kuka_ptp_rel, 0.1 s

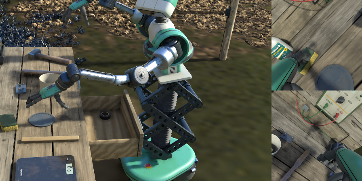R joints 121 12 -71 80 -109 102 -117, 540 34 1175, 0 0 -100, 100 0 0, 96, tips 15 -12 123, 21 106 124, 4 106 125, -13 107 122, -28 104 102. L joints 77 40 -22 45 53 -72 -26, 697 474 931, 4 3 -100, -98 18 -4, 96, tips 15 36 106, 21 -130 107, 4 -130 108, -13 -131 104, -30 -123 86. Torso joints 196. Camera 699 1973 1859, -23 -85 -48, -97 21 9

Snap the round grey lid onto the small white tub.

R: PTP_REL {A1 0.10, A2 -0.07, A3 0.03, A4 -0.17, A5 0.01, A6 0.02, A7 -0.10}
L: PTP_REL {A1 2.66, A2 -1.20, A3 -2.99, A4 -1.97, A5 -0.84, A6 0.80, A7 -0.88}
